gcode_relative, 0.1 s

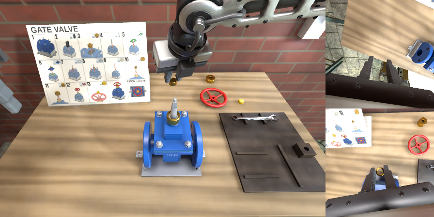R 457 -27 218, 40 11 -91, 27 -96 0, 21. L 300 284 274, 0 0 -100, 17 -99 0, 33. Base. Head 0 49. Camera 118 0 476, 66 0 -75, 0 -100 0

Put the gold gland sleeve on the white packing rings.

T1 G91 G1 X-20.9 Y0.5 Z18.5 A0.0 B0.0 C0.0 S16.9
